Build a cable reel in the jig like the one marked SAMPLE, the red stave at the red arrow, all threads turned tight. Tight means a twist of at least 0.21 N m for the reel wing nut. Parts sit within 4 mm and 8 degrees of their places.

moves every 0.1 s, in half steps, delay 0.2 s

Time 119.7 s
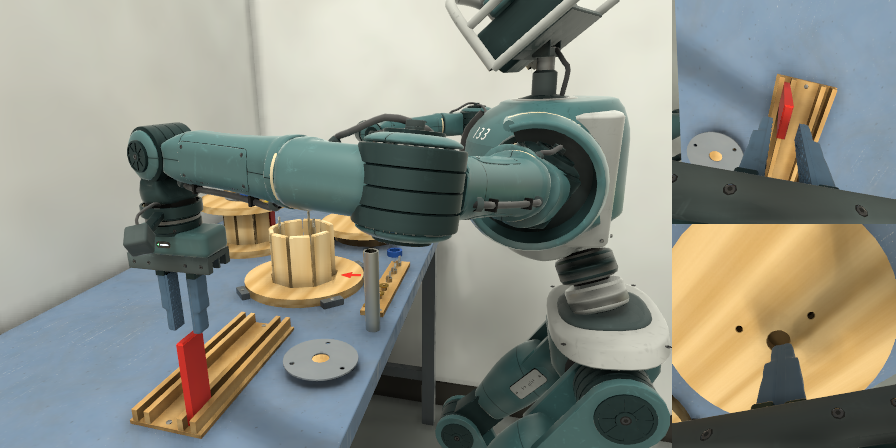C515 R521586584500600500573500568000e595529594 L451573392501600500406501534025e512519350

L501514499
L500504500
hold
L500500500500500500475
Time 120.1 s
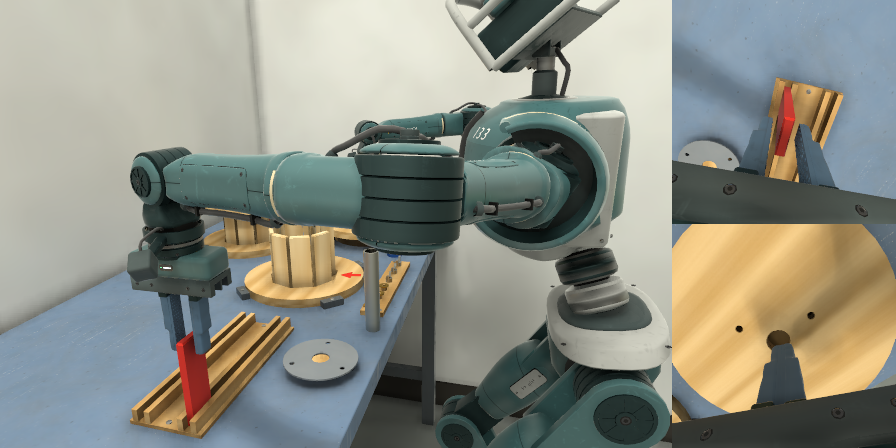C515 R521586584500600500573500568000e595529594 L451578392501600500406501534025e512521349

hold
hold
hold
hold
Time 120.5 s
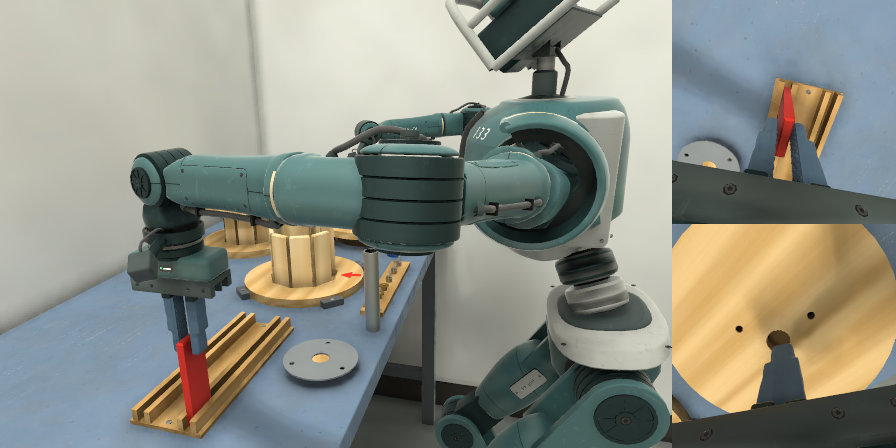C515 R521586584500600500573500568000e595529594 L451578392501600500406501534009e512521349

hold
L500476500
L502452504
L506434517
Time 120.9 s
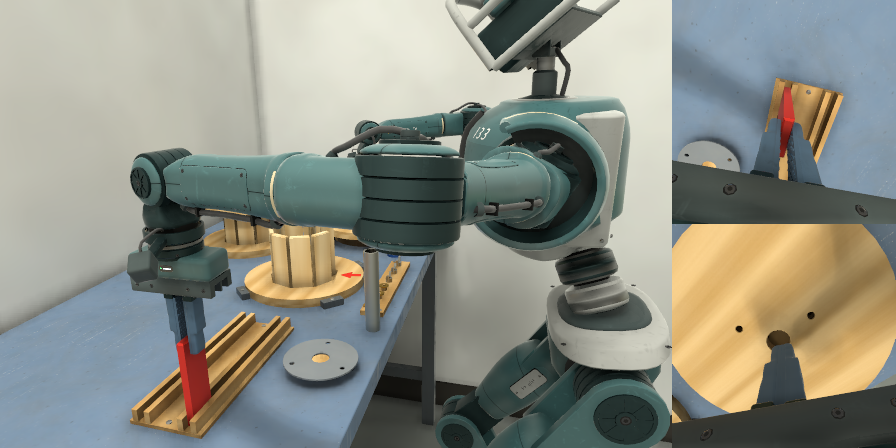C515 R521586584500600500573500568000e595529594 L450576392501600500406501534009e512520349

L515430533e493472513
L526444563500498500500e489464520
L537462587500496500500
L540472598500494500500
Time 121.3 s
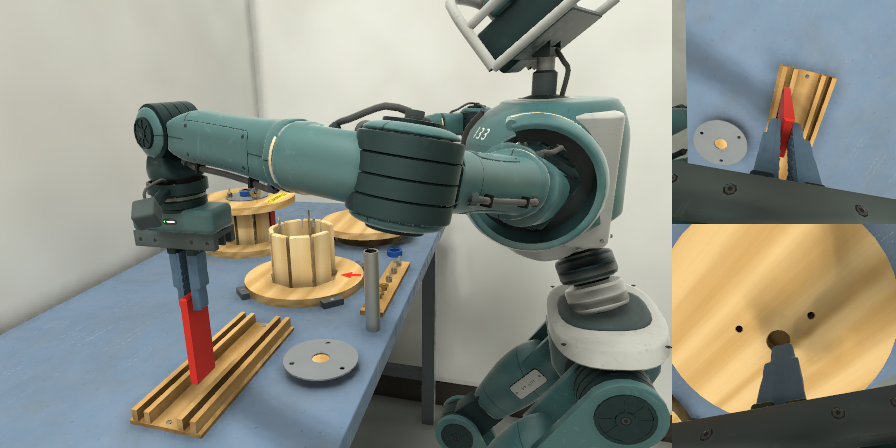C515 R521586584500600500573500568000e595529594 L454562400501600500406501533009e511514352

L541474599
L543476601501496499500
L543476601501496499500
L540474601500496500500e474460557
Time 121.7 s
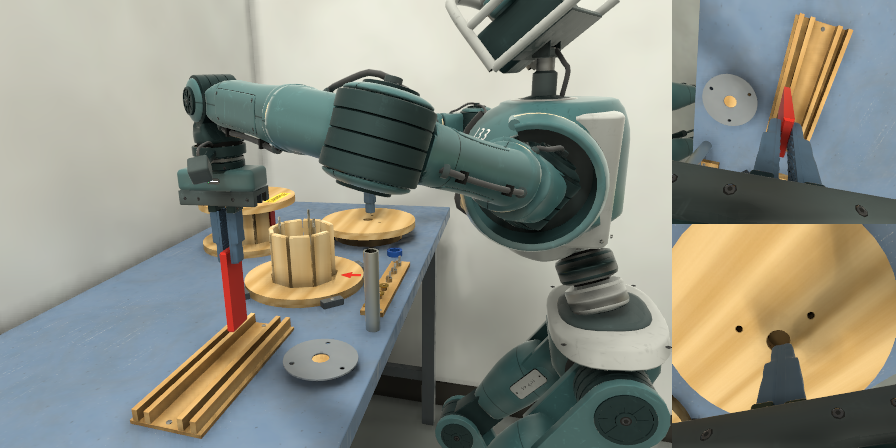C515 R521586584500600500573500568000e595529594 L463556421501600499404501529009e505508360

L540474601500494500500e477456563
L541474599e479458566
L541474599503496500500e482462571
L541474599503496500500e485464577
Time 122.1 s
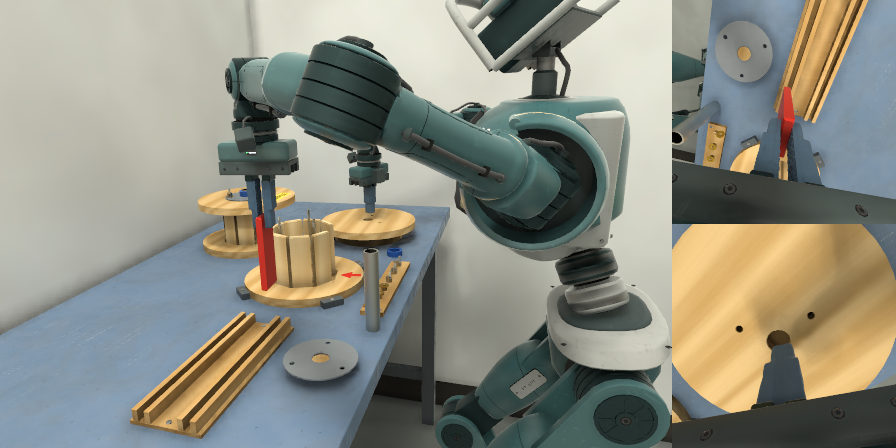C515 R521586584500600500573500568000e595529594 L473550446501600499403501526009e500499374

L541474599500496500500
L541474599500496500500
L541474599501494499500
L540476595
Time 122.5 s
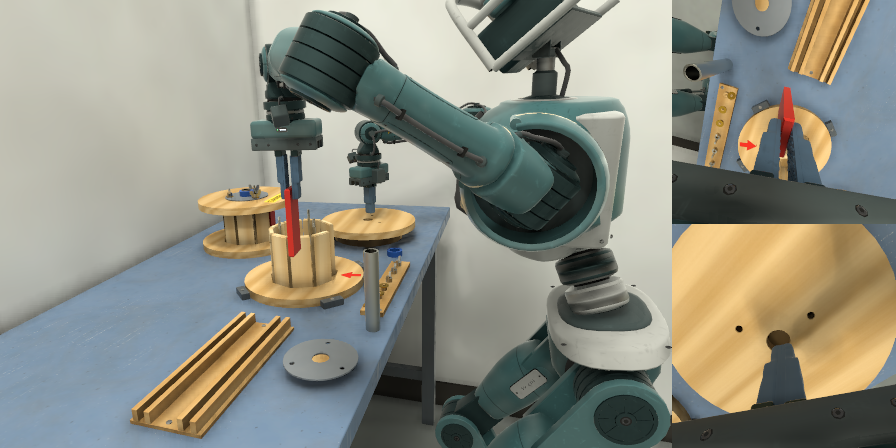C515 R521586584500600500573500568000e595529594 L481545465501600499403501523009e497491392

L540480592501496501500e508476585
L538488594501496501500e514478587
L538494594500496500500
L537500587501496499500
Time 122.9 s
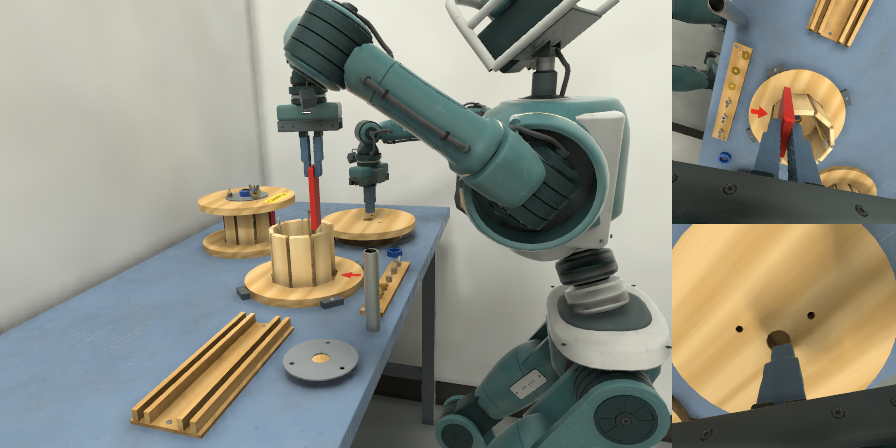C515 R521586584500600500573500568000e595529594 L490540486501600499402501519009e499487412

L531504575503496500500
L520516549
L509534522
L500564506500500500500
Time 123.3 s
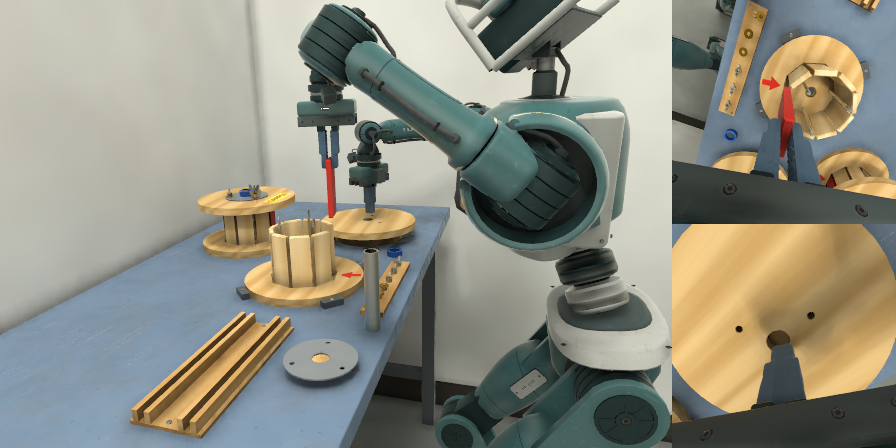C515 R521586584500600500573500568000e595529594 L497542502501600500401501517009e501487427

L499590501e482528505
L500604500e480532506
L499604499e480536509
L499582499
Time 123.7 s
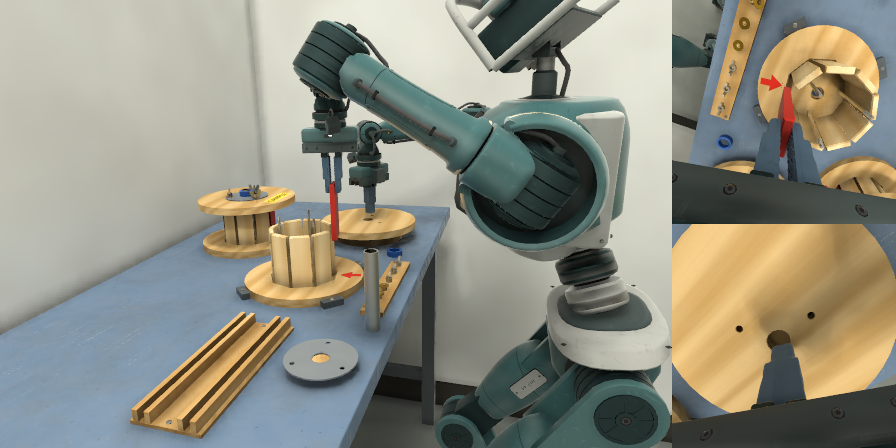C515 R521586584500600500573500568000e595529594 L497560503501600500401501517009e497493429

L500554500
L500526500
hold
hold
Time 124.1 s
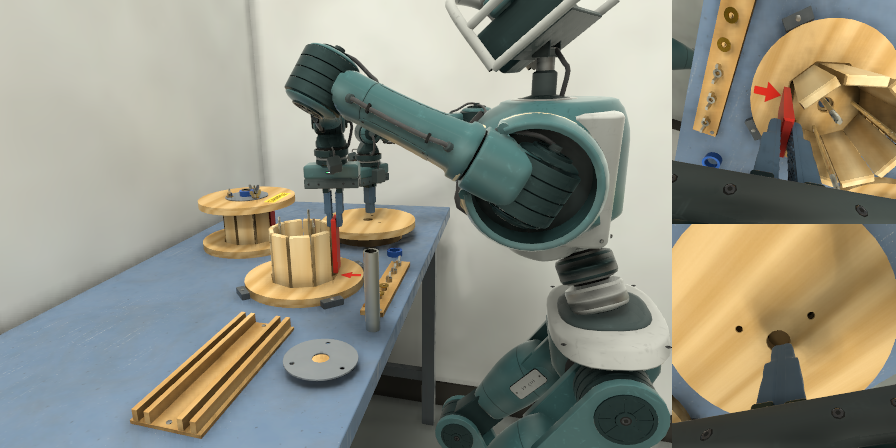C515 R521586584500600500573500568000e595529594 L497573503501600500401501517009e495498430

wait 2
L492502500
L484506502
L487514502499500499500
L494518500
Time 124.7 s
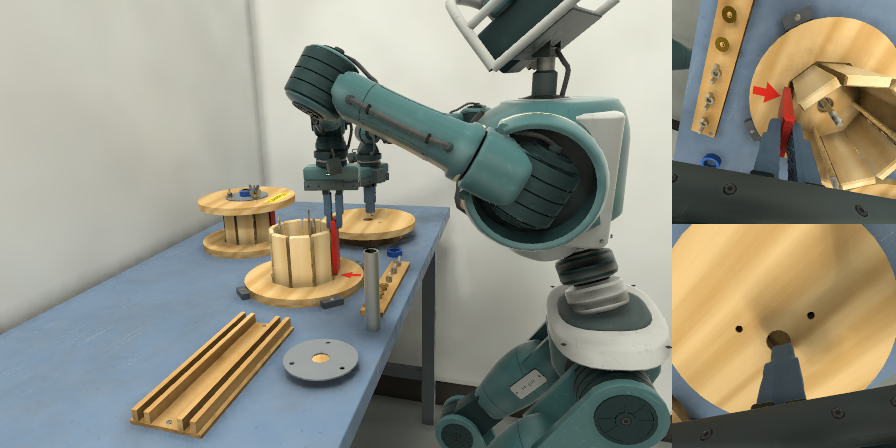C515 R521586584500600500573500568000e595529594 L496573503501600500401501517009e495499430

L497518500
L500516500
L501510501
hold
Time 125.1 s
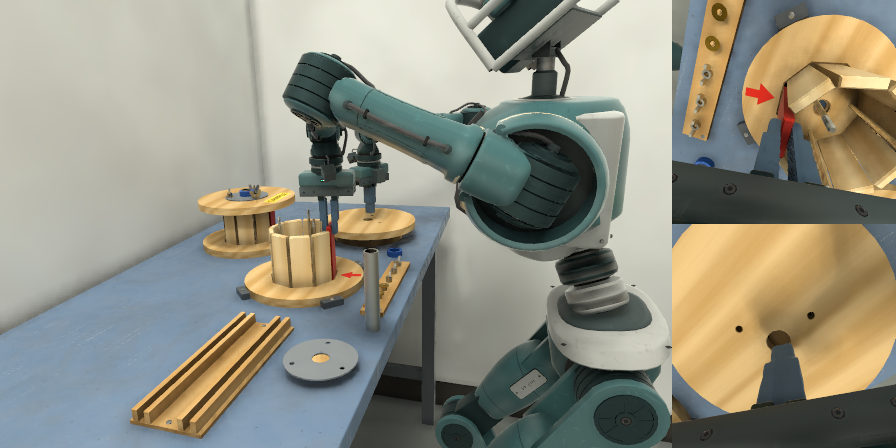C515 R521586584500600500573500568000e595529594 L495577503502600499401502517009e494501431

hold
L500502500500500500510
L500502500500500500509
hold
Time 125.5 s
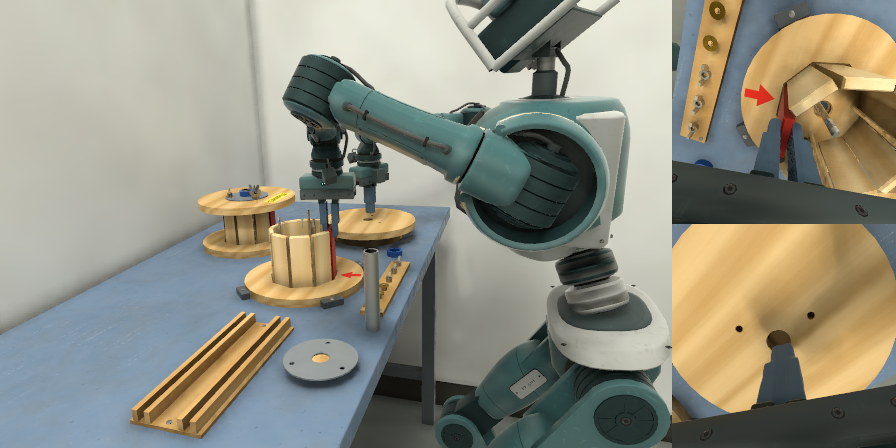C515 R521586584500600500573500568000e595529594 L495578503501600499401502517014e494501432

hold
R500502500 L500496500
R494512500500498500500 L500478500
R490522502 L500456500500500500540
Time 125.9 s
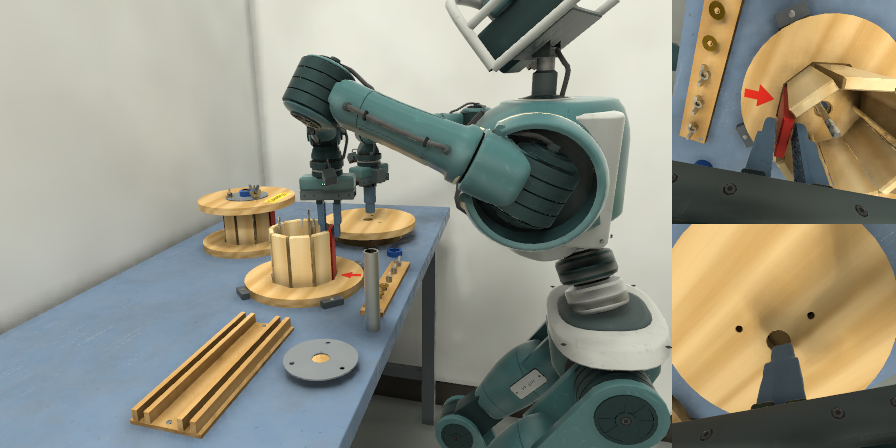C515 R521586584500600500573500568000e595529594 L495578503501600499401502517018e494501432

R493522502500498500500 L501436496
R496518502 L500424492500498500500
R497514500 L500438486
R500512500 L502464477500496500500
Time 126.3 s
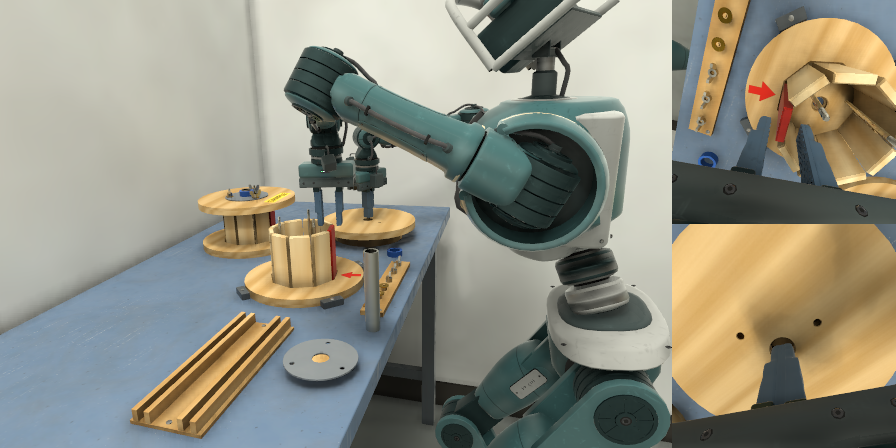C515 R519590584500600500572500569000e594530594 L495567503501600499401502517037e496496429

L503486453500492500500e501478455
L503498429500488500500e499478431
L504502408500486500500e499484411
L504504399500484500500e501490402
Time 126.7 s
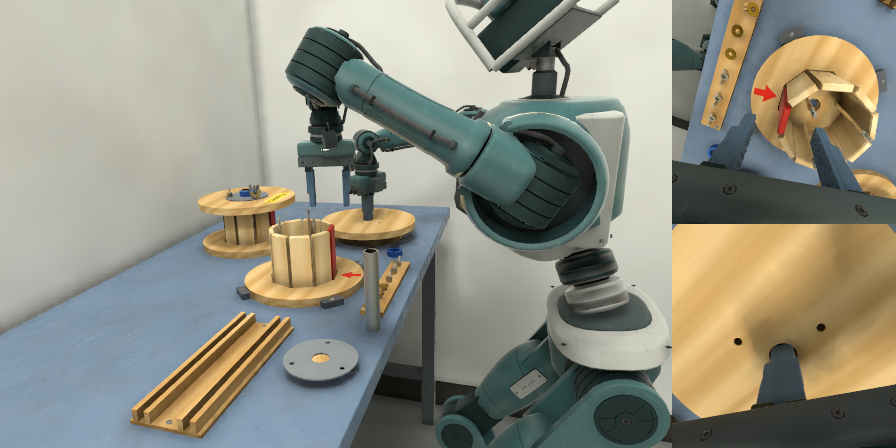C515 R519592584500600500572500569000e594531594 L495560495501600499401501512058e496491419

L504506397500484500500e507494399
L504506397500484500500e512498399
L504504397500484500500
L504506397500484500500
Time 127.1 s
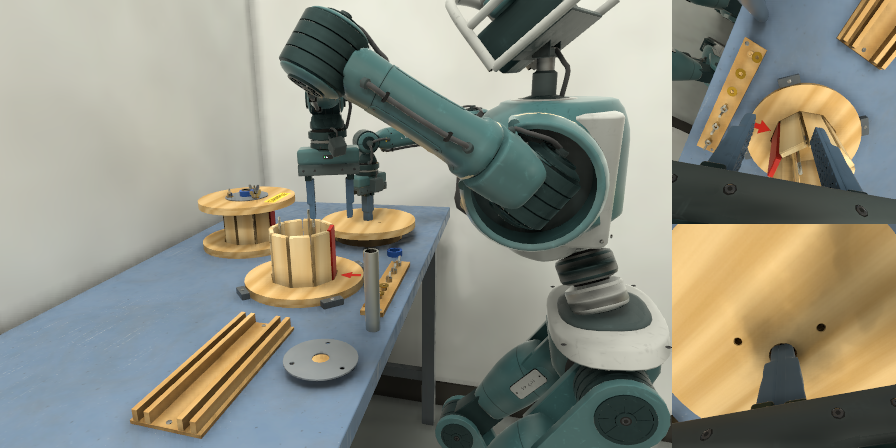C515 R519592584500600500572500569000e594531594 L496561473501600500400501500058e497490396

L504516397499484499500
L503526401497484500500
L503542409499486501500e529534417
L505560419499486501500
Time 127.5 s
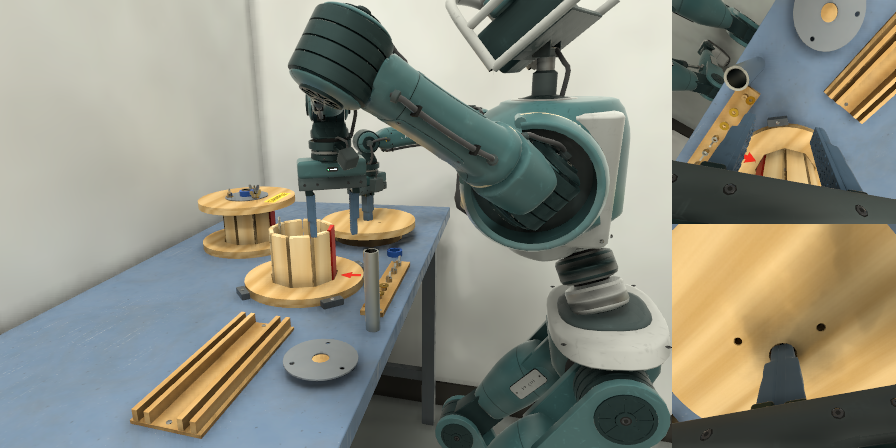C515 R519592584500600500572500569000e594531594 L497563450501600501401501488058e503495373

L503574429499488499500e515562437
L501582438499490499500e508586442
L501584443500492500500e514588444
L503580448499492501500e520582450
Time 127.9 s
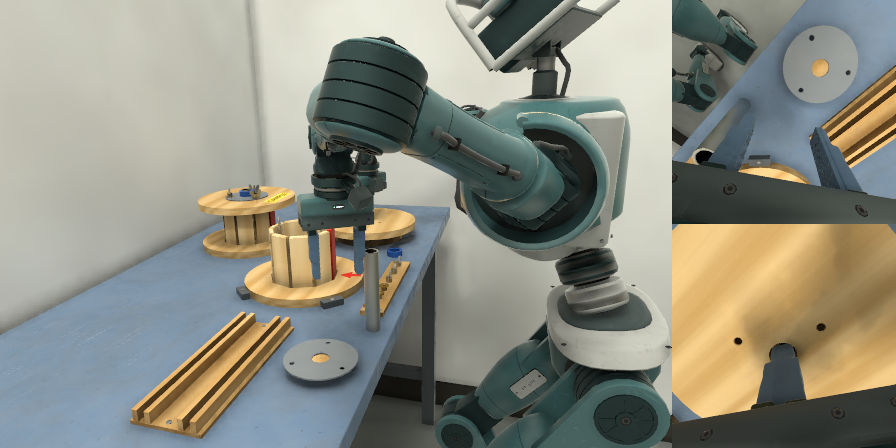C515 R519592584500600500572500569000e594531594 L498577433501600500402501478058e507509358

L503562459499494501500
L501540473499496501500
L500518489500498500500
L498506496
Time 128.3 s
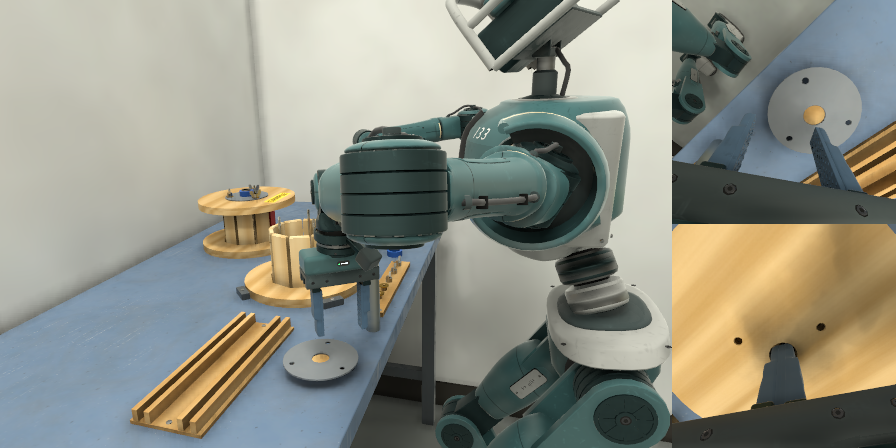C515 R519592584500600500572500569000e594531594 L498593423500600500404500473058e511522350

hold
hold
R500500500500502500520
R500500500500504500500
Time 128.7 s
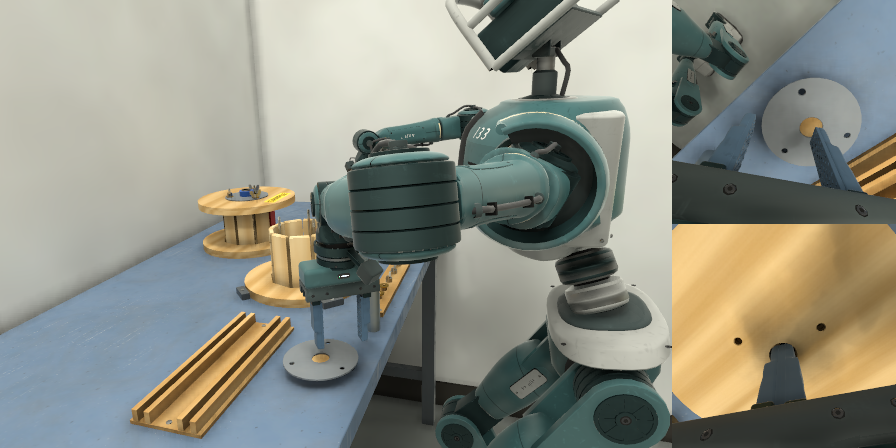C515 R519592584500600500572500569000e594531594 L498594422500600500404500472058e511523349

R500500500500504500500
hold
hold
hold
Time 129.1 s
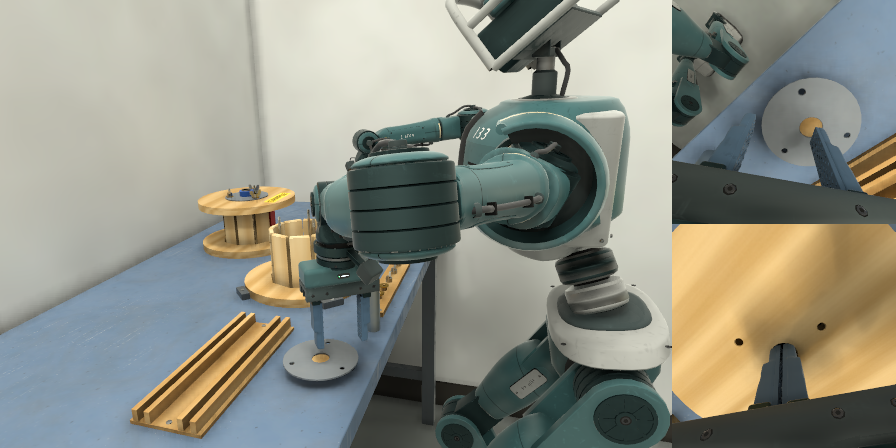C515 R519592584500600500574500568001e594531594 L498594422500600500404500472058e511522350

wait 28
R500480500 L500514503500500500497
R497458494 L499526504500502500497e490516507
R485440475 L500530503
R474434451 L500526500
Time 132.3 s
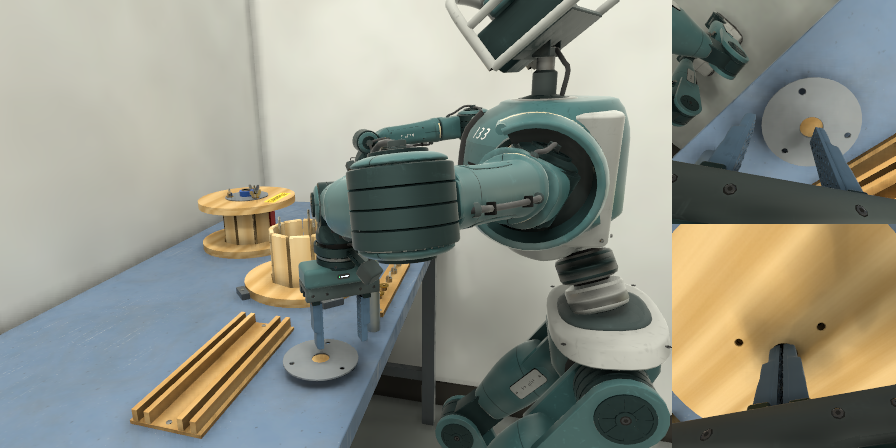C515 R519590584500600500574500568002e594530594 L498596422500600500404500473055e510524350

R465434435 L500516500
R461438425 L500504500500500500460
R458442422 L500502500500500500460
R458442422 L501502499500500500460
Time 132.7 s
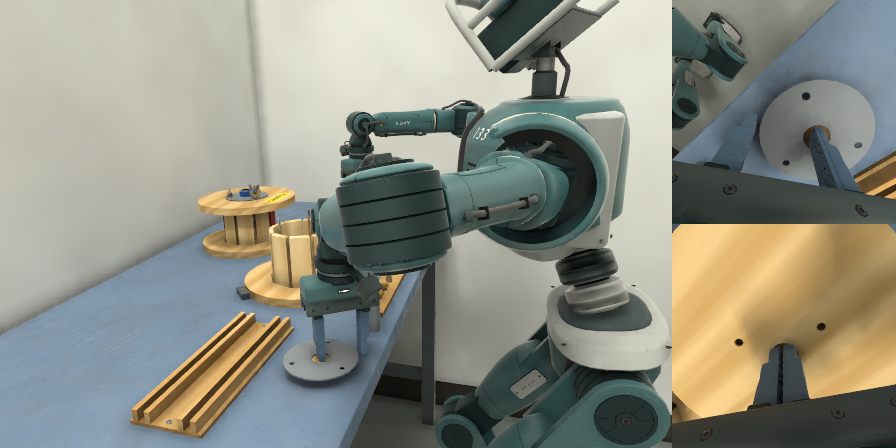C515 R513576572500600500574500568002e584526592 L498600423500600500404500473051e509525351

R459440423e436464475 L501502499500500500490
R461442425e437462471 L500502500500500500490
R467454433 L500502500500500500490
R470466442
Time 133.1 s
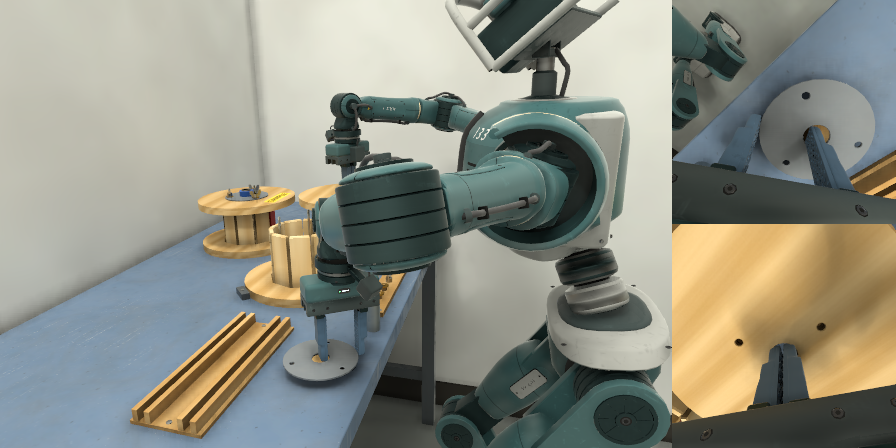C515 R504564555500600500574500568002e570519587 L498600423500600500404500473048e509525351

R467480439
R461492425
R455498414
R453498409e432486444
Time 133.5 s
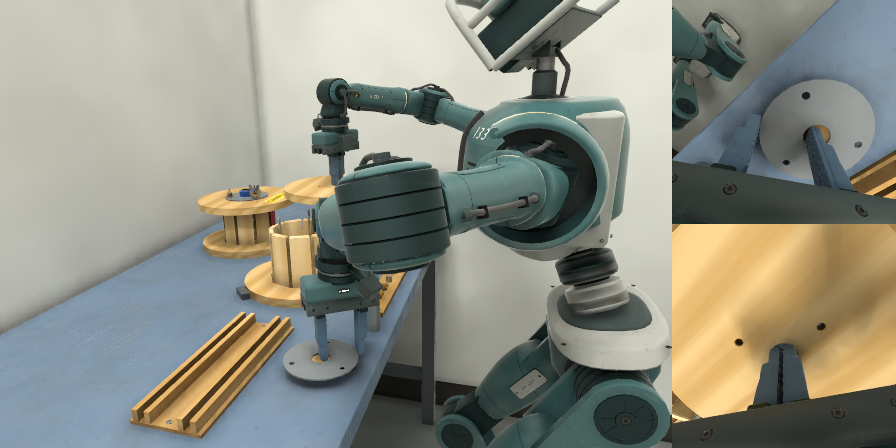C515 R496558539500600500574500568002e558516580 L498600423500600500404500473048e509525351

R452496408e434486438
R453496409e439488434
R455498411499500501500e443492432
R459498421e451494435
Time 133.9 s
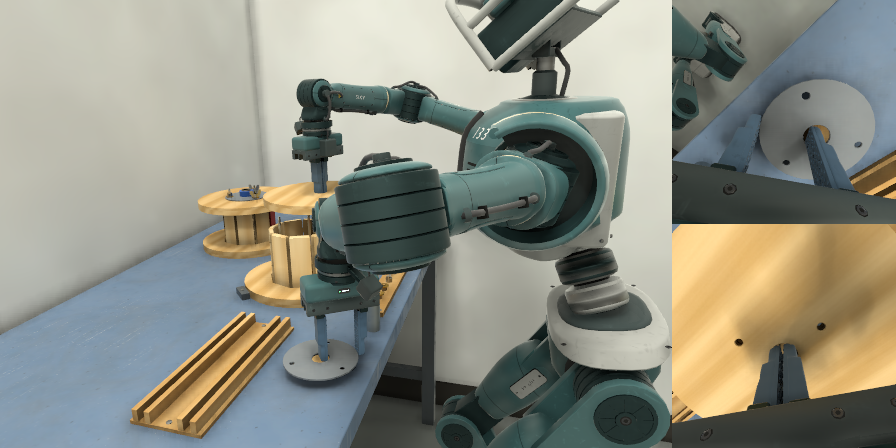C515 R487558521501600500574500568002e543513567 L498600423500600500404500473048e509525351

R471500446
R485502469
R493502488
hold
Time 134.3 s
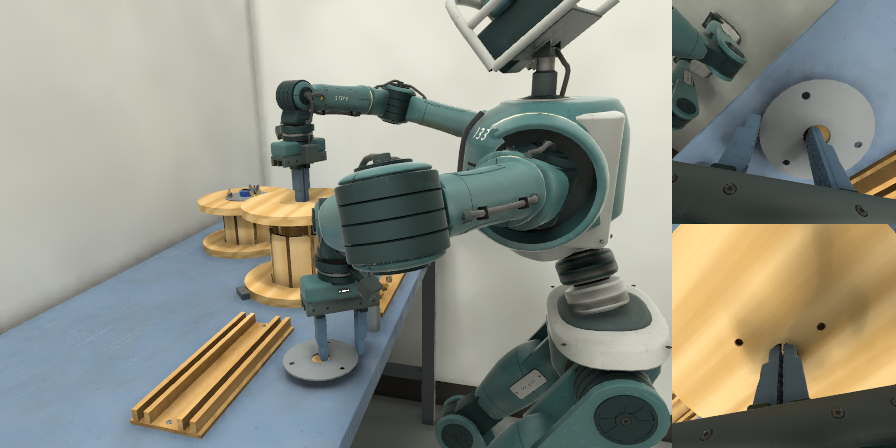C515 R479559506500600500574500568002e535513556 L498600423500600500404500474048e509525351

hold
hold
hold
R501500501
R500502503
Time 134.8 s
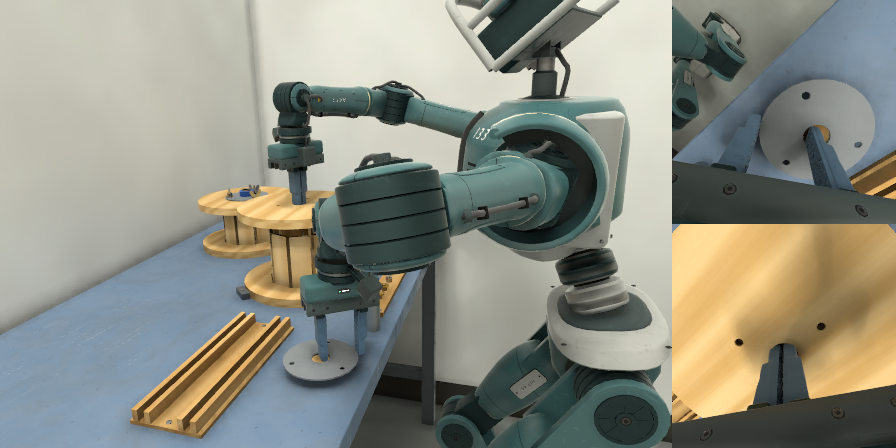C515 R479559505500600500574500568002e535513556 L498600423500600500404500473048e509525351

R499504501
R500506500
R501508499
R500506500
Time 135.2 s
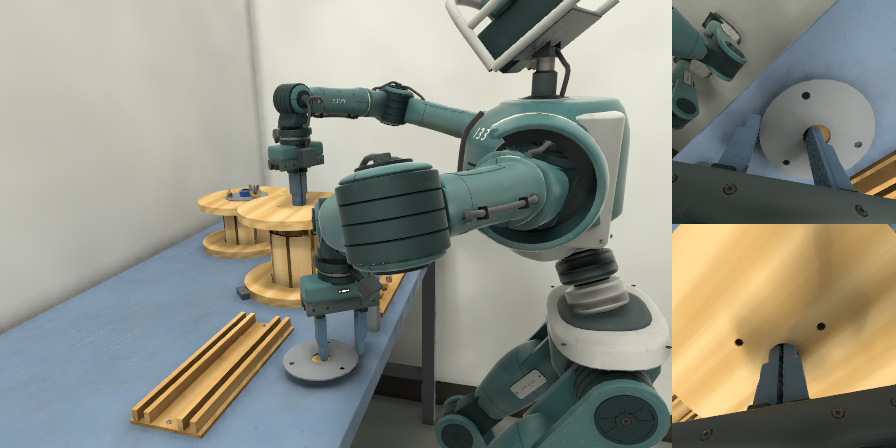C515 R479561506500600499574500568002e535514556 L498600423500600500404500473048e509525351

R500502500
hold
R500498500
hold
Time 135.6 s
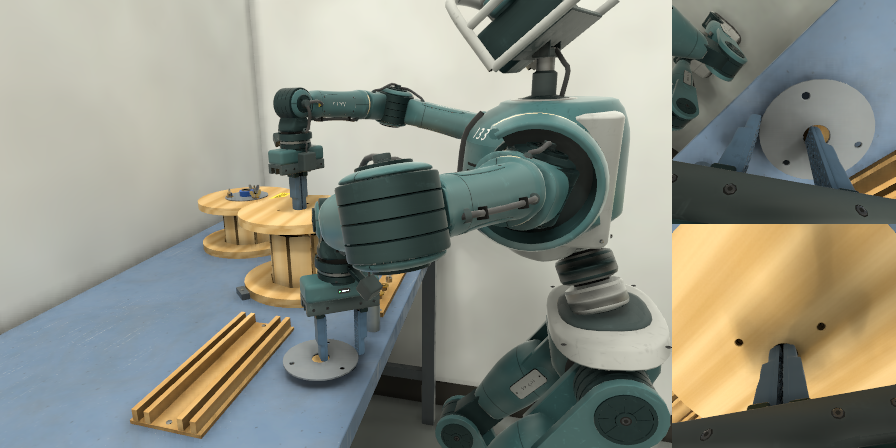C515 R479562506500600500574500568002e535514556 L498600423500600500404500473048e509525351

hold
R500506500
R500516500
R500520500
R501518499
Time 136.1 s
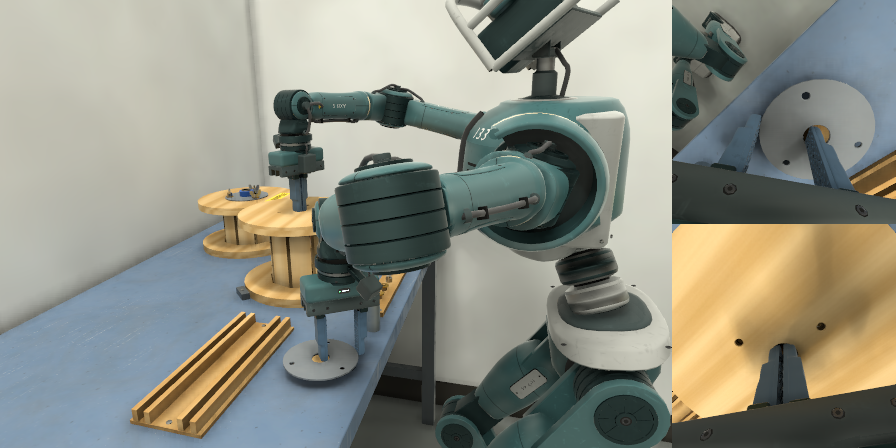C515 R479565506500600499574500568002e535515556 L498600423500600500404500473048e509525351

R501516499
R500514500500498500500
R500512500
R500510500
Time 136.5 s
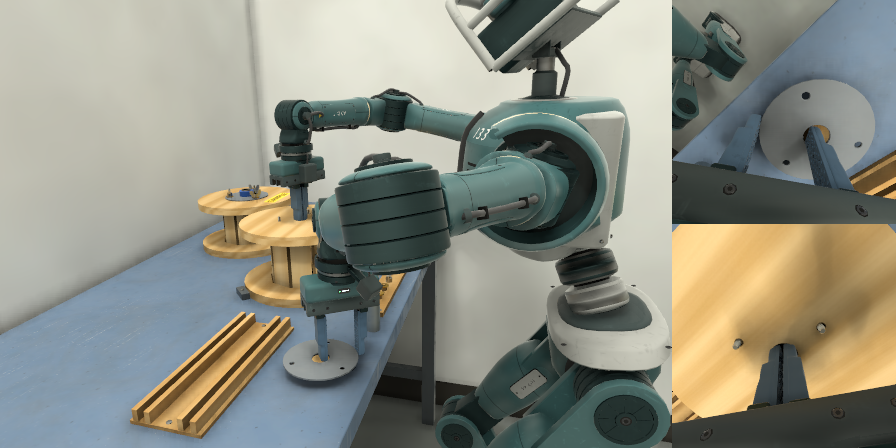C515 R479569505500600499573500568002e534518557 L498600423500600500404500473048e509525351

R500508500
R500508500
hold
hold
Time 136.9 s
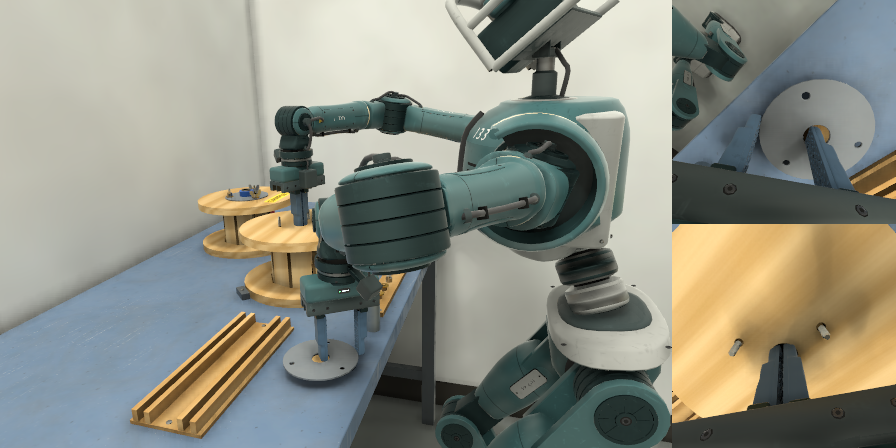C515 R479571505500600500573500568002e534519557 L498600423500600500404500474048e509525351

hold
hold
R500502500500500500497
R500500500
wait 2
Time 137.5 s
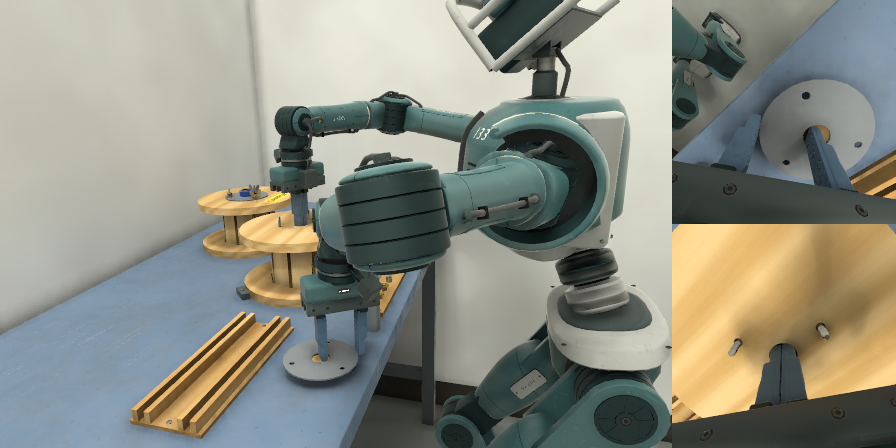C515 R479571505500600500573500568000e534519557 L498600423500600500404500473048e509525351

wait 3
R500480500 L500480503
R501462501 L500458508
R509462508 L495442534
R516474521 L491434563500502500500
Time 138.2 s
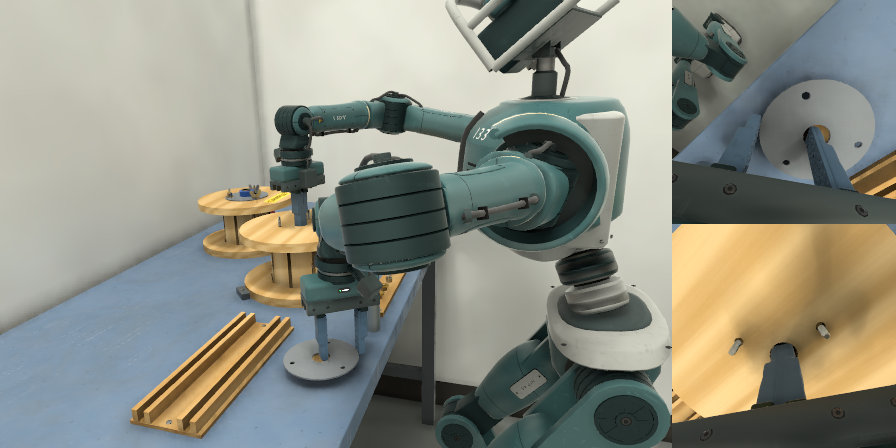C515 R479567506500600500573500568000e534517557 L498596423500600500404500473048e509524351

R531488543 L488432580
R547494564 L490432584500502500500e453446579
R557492573 L491432585500504500500e461446579
R562488577 L491434585e469452580
